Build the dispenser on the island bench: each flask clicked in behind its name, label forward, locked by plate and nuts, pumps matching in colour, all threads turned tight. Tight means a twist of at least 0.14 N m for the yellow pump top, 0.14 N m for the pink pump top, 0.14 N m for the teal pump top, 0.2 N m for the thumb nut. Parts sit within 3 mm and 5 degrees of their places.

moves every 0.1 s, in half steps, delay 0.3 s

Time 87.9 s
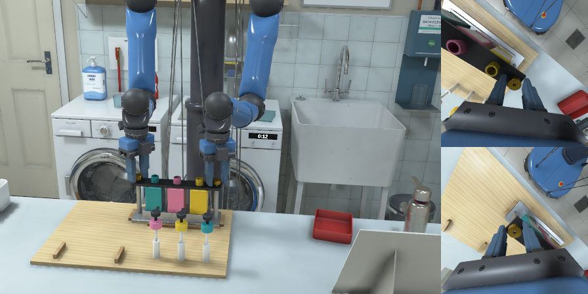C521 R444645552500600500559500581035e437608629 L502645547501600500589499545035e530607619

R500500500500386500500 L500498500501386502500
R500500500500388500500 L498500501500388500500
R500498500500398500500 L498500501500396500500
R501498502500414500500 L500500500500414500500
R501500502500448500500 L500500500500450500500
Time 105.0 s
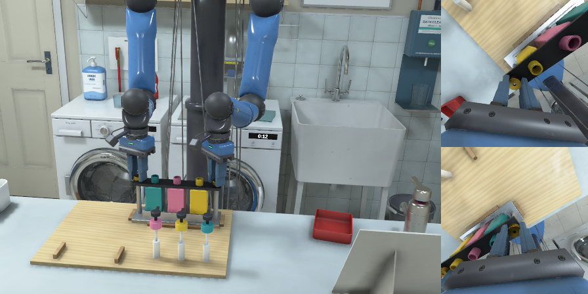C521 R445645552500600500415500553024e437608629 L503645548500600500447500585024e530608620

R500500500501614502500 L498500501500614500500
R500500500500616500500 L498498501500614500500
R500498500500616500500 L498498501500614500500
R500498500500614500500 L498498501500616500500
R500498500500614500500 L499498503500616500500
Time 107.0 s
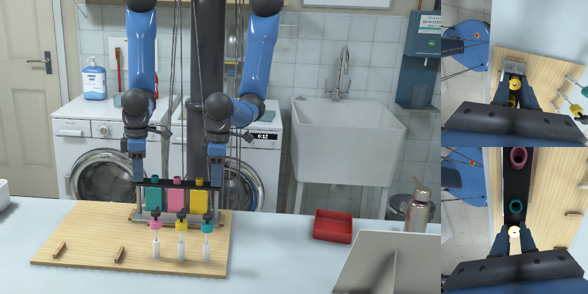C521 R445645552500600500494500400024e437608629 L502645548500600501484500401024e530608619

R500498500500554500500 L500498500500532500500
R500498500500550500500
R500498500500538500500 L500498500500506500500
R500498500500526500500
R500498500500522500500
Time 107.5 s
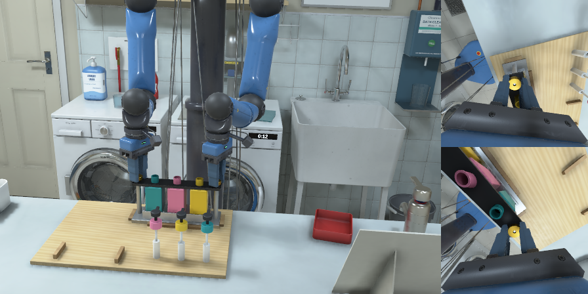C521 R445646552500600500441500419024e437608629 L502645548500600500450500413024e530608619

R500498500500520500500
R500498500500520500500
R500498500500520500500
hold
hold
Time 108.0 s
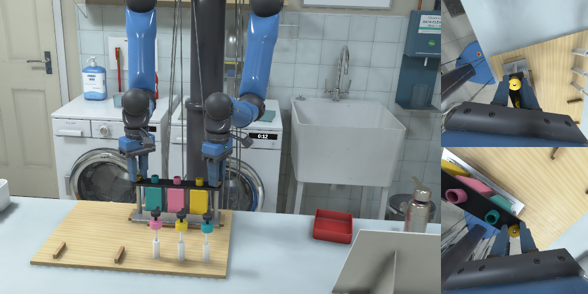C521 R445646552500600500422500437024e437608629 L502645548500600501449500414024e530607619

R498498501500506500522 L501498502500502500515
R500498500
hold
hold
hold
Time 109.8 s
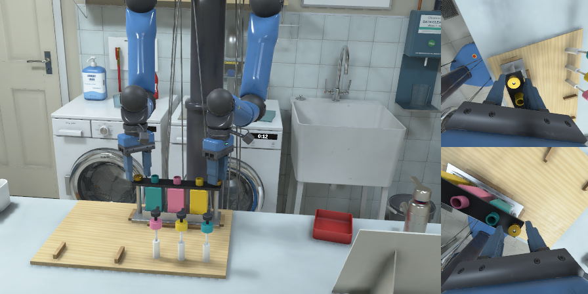C521 R445643551504600493419499441046e436609632 L503643547499600492447493415039e531609623

R505450490478428515500 L587446516468520474500
R504452488480424521500 L595458519471520468500
R504452488480422525500 L603470522472518466500
R503450490481422529500 L606482524474516465500
R503450490481422529500 L606490525475516463500
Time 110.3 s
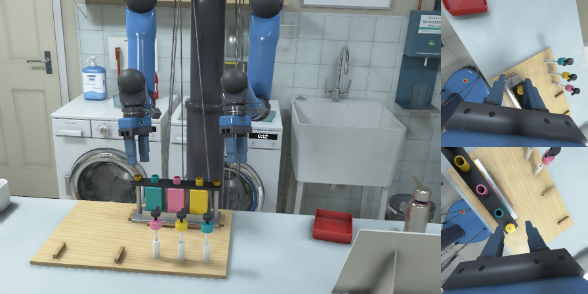C521 R446629549509596474466478409046e435610634 L522627550510591459431477431039e539613643

R505456485482422531500 L607496527477516462500
R507462480483422532500 L603500527477514462500
R511470474481424535500 L588502522481510467500
R513478467482424537500 L569502516485508473500
R516486457484424541500 L547502512490506480500
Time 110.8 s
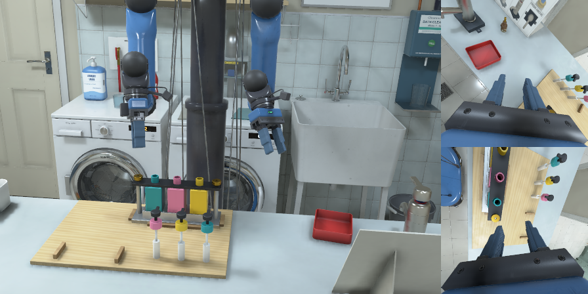C521 R447616545507592462544463418046e436609631 L551623557529571436415489448039e543610671

R520494452482424543500 L529502508493502488500
R522498451483424545500 L514502503
R522498451483426545500 L504502500499500498500
R522498451484428547500
R520498452485428549500
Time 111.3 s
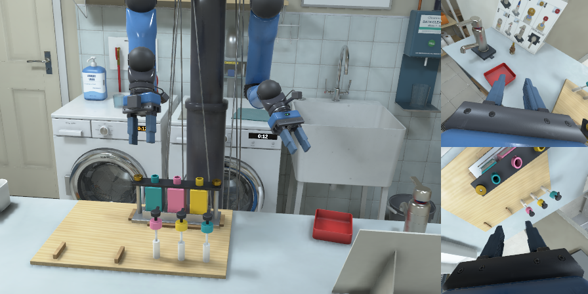C521 R451612536504588452593479470046e438608627 L565623561538558428411500454039e539607681

R520496452484430553500
R522496451484430553500
R522498451485432555500
R521502453486434557500
R516508459487434561500
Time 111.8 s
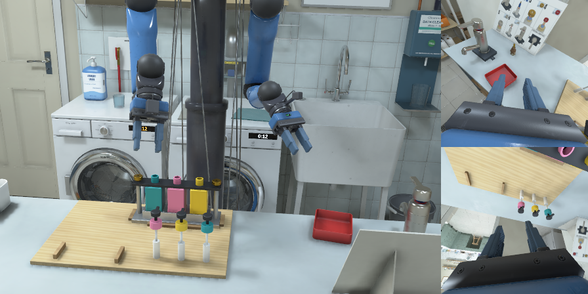C521 R458611520501581441586530542046e442605621 L566623561538557427411501454039e539607682

R513516467488434563500
R510528475487434565500
R508538482487436567500
R506544487486438570500
R503548490487438572500
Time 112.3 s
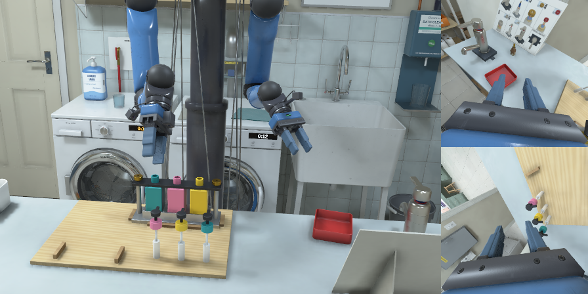C521 R463614509498573431517568571046e444604620 L566623561538557427411500454039e539607682

R503552490490440575500
R503552490490444575500
R503550492490446575500
R503546492489450573500
R502540493492458563500
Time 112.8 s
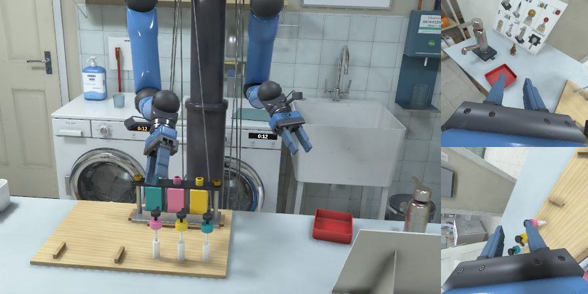C521 R464627505495562422433556548046e443607626 L566623561538557427411500454039e539607682

R500532496494466552500
R501522497497478536500
R501512497497488520500
R501504497497494510500
hold
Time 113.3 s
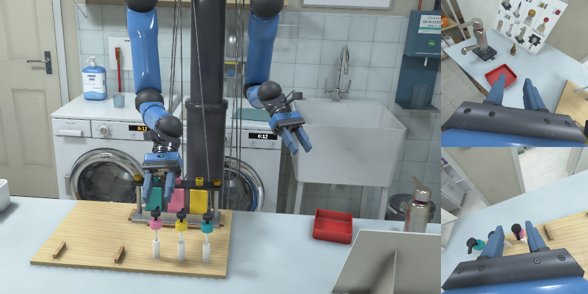C521 R464638503494553416401510513046e443608629 L566623561538557427411500454039e539607682

hold
hold
R499506496
R498516490
R500526483
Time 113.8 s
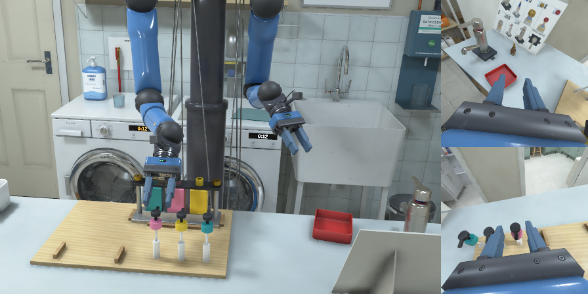C521 R465640503494551414400500507046e443608629 L566623561538557427411500454039e539607682

R500536477502500499500
R498538479
R498534484
R498524490
R500510496
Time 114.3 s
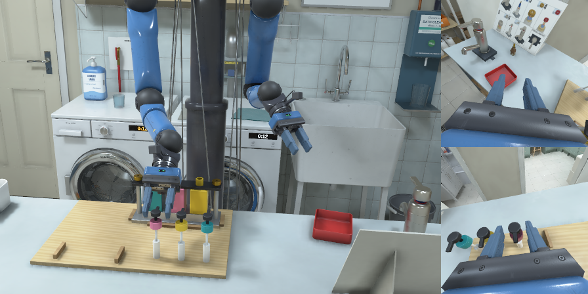C521 R464647498494552415400500507046e444606625 L566623561538557427411500454039e539607682

R500504500
hold
hold
R500500500500502500460
R500500500500502500460
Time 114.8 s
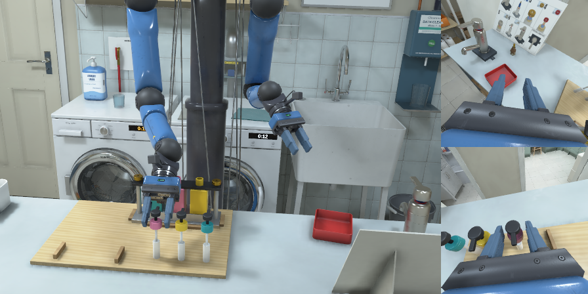C521 R464651497494552415400500507046e445605621 L566623561538557427411500454039e539607682

R500498500500500500460
hold
R498500501500500500468
hold
R500498500
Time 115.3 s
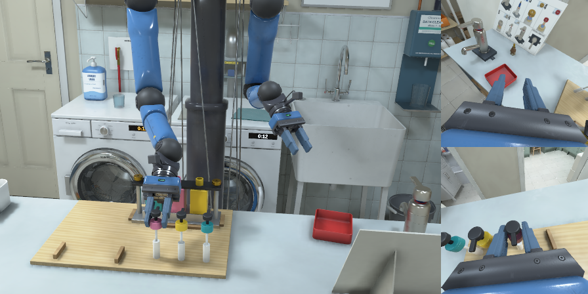C521 R464651496494552415400500508031e445605621 L566623561538557427411500454039e539607682

R500492500
R500482500
R500464500
R498444501
R499428503
R500418506
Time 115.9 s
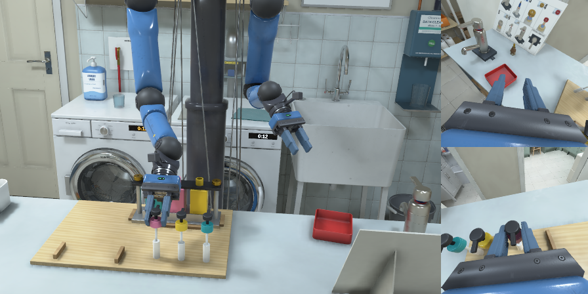C521 R464649496494552415400500508030e445605622 L566623561538557427411500454039e539607682

R505414518
R508418531
R509424550
R511434567
R514452580498502501500
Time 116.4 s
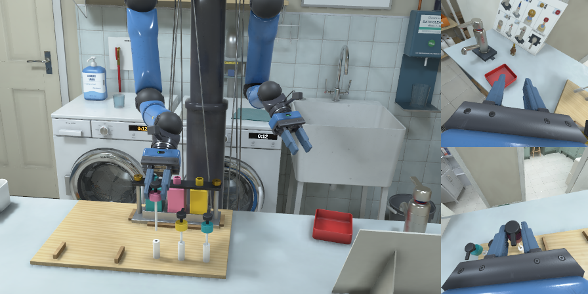C521 R465627499494552415400500508030e444607626 L566623561538557427411500454039e539607682

R517468588
R518484596
R517496601
R517502599
R517504594501502502500
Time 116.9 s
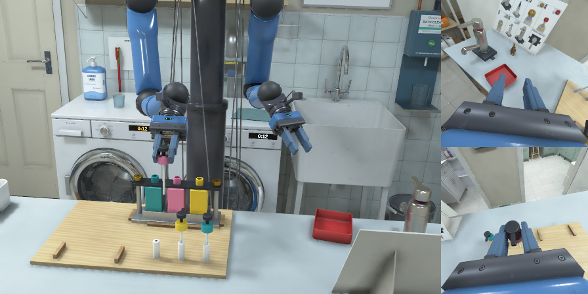C521 R468614518493552415400500508030e442610637 L566623561538557427411500454039e539607682

R514506576
R510508554
R505508530
R504506511
hold
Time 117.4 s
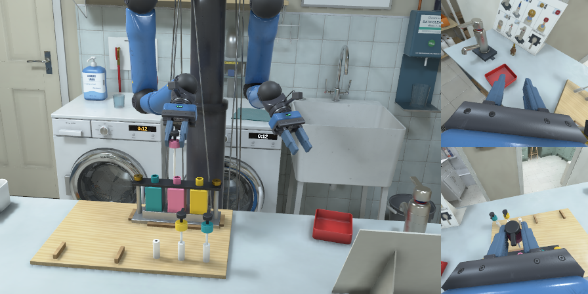C521 R473614545492552415400500509030e434613656 L566623561538557427411500454039e539607682

R500502500
hold
hold
R499506498501500497500
R499514498505498496500
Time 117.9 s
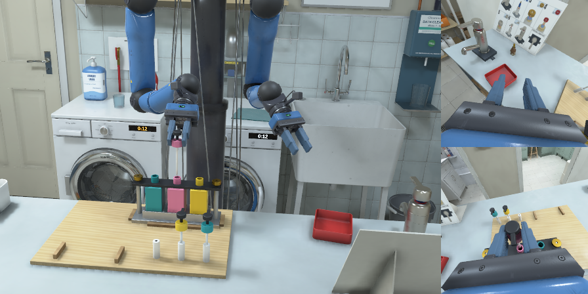C521 R473615547492552415400499509030e433613657 L566623561538557427411500454039e539607682

R499526498
R499540498504498499500
R499556496504500500500
R499568498504500500500
R499570498504500500500
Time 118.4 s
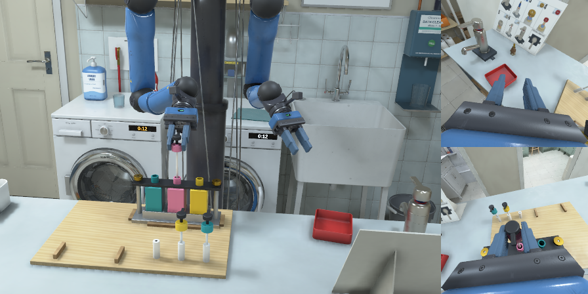C521 R473619547494554416400501508030e433613658 L566623561538557427411500454039e539607682

R499564498504500499500
R502544499504500499500
R501524502
hold
R500502500
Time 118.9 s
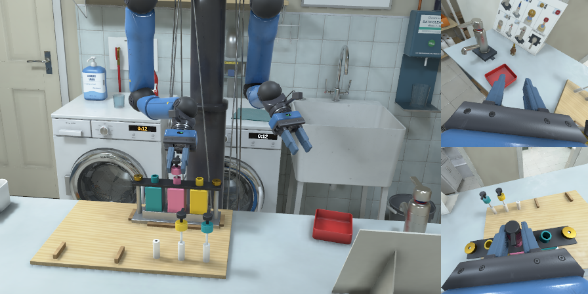C521 R473638546494558419400501509030e432613660 L566623561538557427411500454039e539607682

hold
hold
R500502500
R501504502
R501504504
R501504504
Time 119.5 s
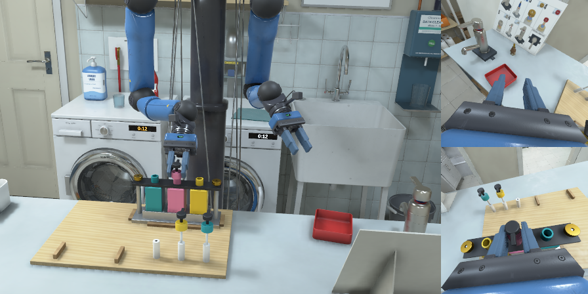C521 R473639546494558419400501508030e432613660 L566623561538557427411500454039e539607682

R500504506500500500500
R501504508500500500500
R500504504498500501500
R501502502496500501500
R500502500494500500500
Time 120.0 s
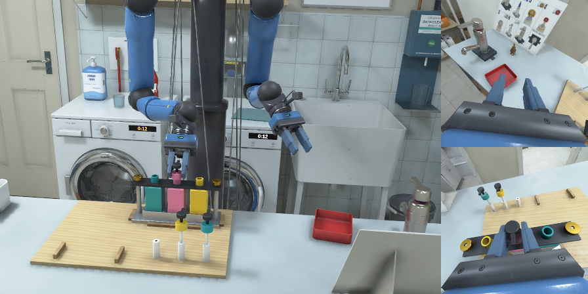C521 R473640547494557418400501508030e431613660 L566623561538557427411500454039e539607682

hold
R500500500497500499500
R499500498498500501500
hold
hold
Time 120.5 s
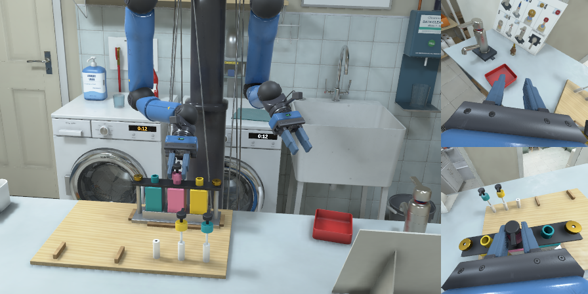C521 R473640547494554416400501508030e431613661 L566623561538557427411500454039e539607682

R500502500500500500516
hold
R500502500
hold
hold
R500498500
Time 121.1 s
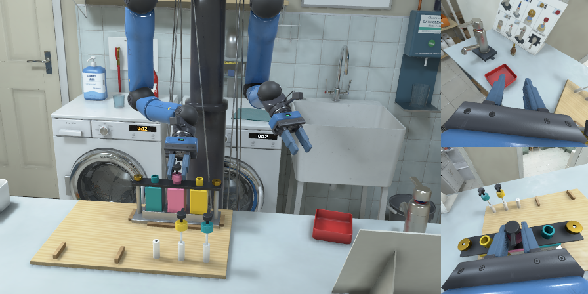C521 R473641547493554416400501508032e431613661 L566623561538557427411500454039e539607682

R501492502506500498500
R499484503512500498500
R499472503521502498500
R501462502532502499500
R501456504544500496500
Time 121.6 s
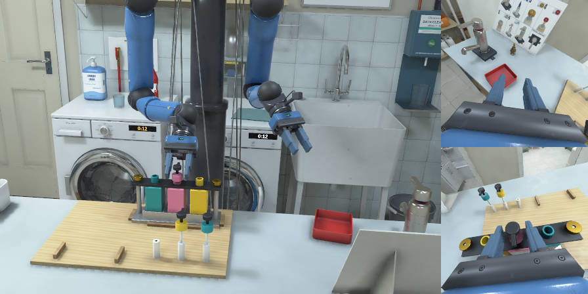C521 R473639547494557418400501508046e431613660 L566623561538557427411500454039e539607682

R501456504552500495500
R501472502558502495500
R501494502560502494500
R501518504558502495500
R500538504554502496500
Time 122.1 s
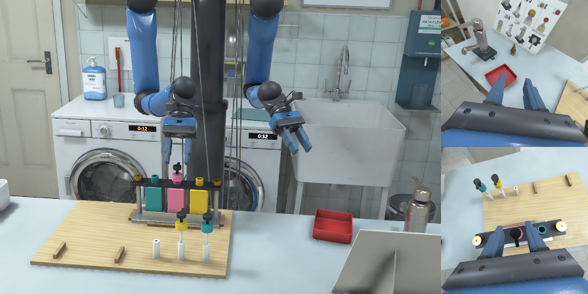C521 R473630548496583444400501510046e439612648 L566623561538557427411500454039e539607682

R500546506546502497500
R500544506535502497500
R500532506525500497500
R500520504515500499500
R499510503506500500500
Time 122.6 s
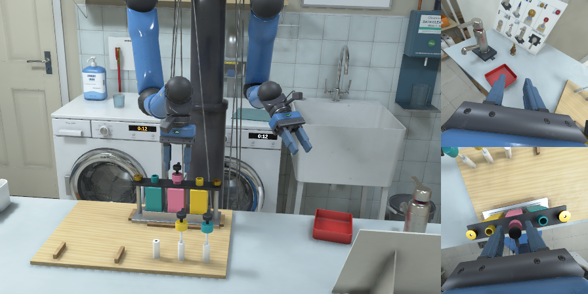C521 R474639549499600493401500512046e446606624 L566623561538557427411501454039e539607682

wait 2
R500498500500500500460
R500498500500500500460
R500500500500500500460
hold
R501500502500500500460
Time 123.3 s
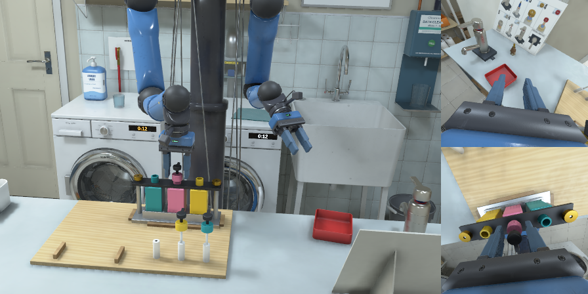C521 R473642550500600500401500512046e447605622 L566623561538557427411500454039e539607682

R501498502500500500469
R500500500500506500500
R500500500500534500500
R500500500498568501500
R500500500498590501500
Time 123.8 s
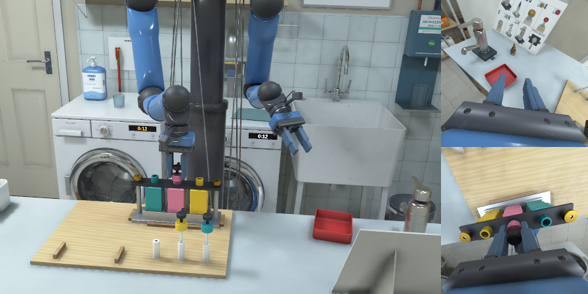C521 R474642550500600500401500512030e447605622 L566623561538557427411500454039e539607682

R500500500500602500500
R500500500500608500500
R500500500500608500500
R500500500500608500500
R500500500500610500500
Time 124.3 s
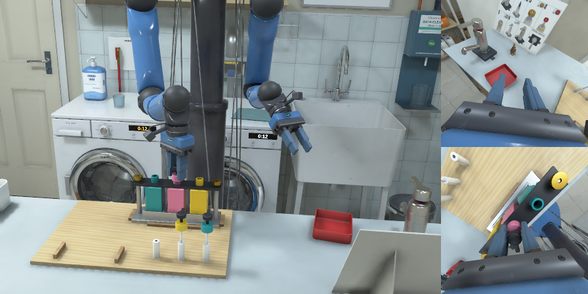C521 R473642550500600500444500583030e447605622 L566623561538557427411500454039e539607682

R500500500500608500500
R500500500500608500500
R500500500500610500500
R500500500500610500500
R500500500500608500500
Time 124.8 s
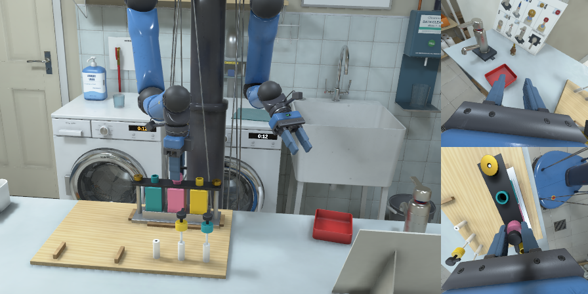C521 R473642550500600500533500594030e447605622 L566623561538557427411500454039e539607682

R500500500500608500500
R500500500500608500500
R500500500500608500500
R500500500500608500500
R500500500500610500500
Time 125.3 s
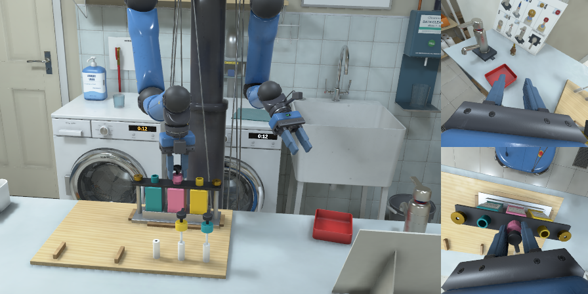C521 R474642550500600500598500519030e447605622 L566623561538557427411500454039e539607682

R500500500500610500500
R500500500500608500500
R500500500500608500500
R500500500500610500500
R500500500500608500500
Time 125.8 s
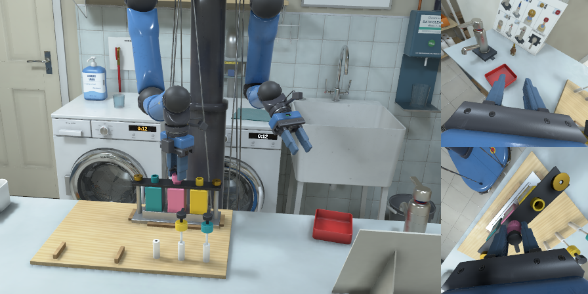C521 R474642550500600500558500419030e447605622 L566623561538557427411500454039e539607682

R500500500500608500500
R500500500500608500500
R500500500500606500500
R500500500500598500500
R500500500500582500500
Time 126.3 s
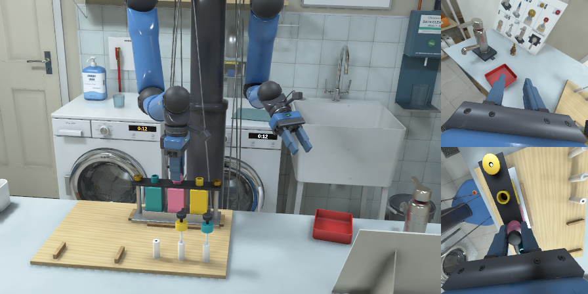C521 R474642550500600500460500408030e447605622 L566623561538557427411500454039e539607682

R500500500500548500500
hold
hold
hold
R500500500500500500526
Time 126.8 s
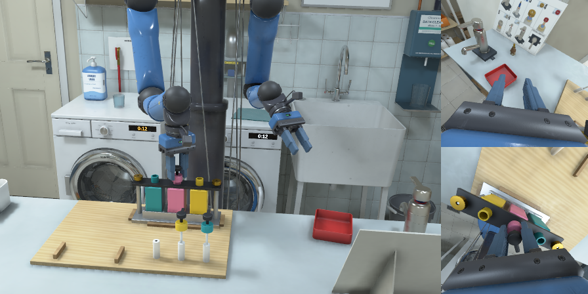C521 R474642550500600500416500446030e447605622 L566623561538557427411500454039e539607682

hold
hold
hold
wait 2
R499498503500496500500
R495496508500490500500
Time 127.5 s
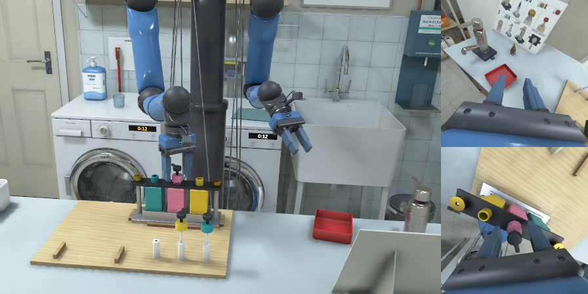C521 R474642550500600500416500446056e447605622 L566623561538557427411500454039e539607682

R493496509500474500500
R494498507500454500500
R497500503500430500500
R501500502500408500500
R500500500500396500500
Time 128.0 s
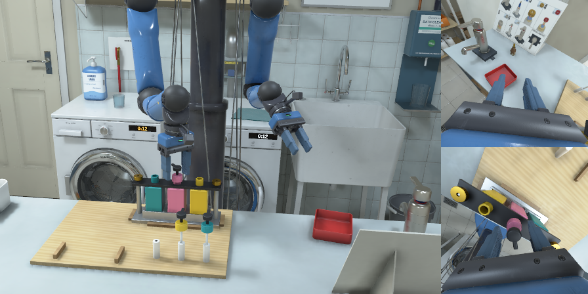C521 R472642551500600500428500430056e446606623 L566623561538557427411500454039e539607682

R500498500500392500500
R500498500500392500500
R500500500500392500500
R500500500500392500500
R500500500500392500500
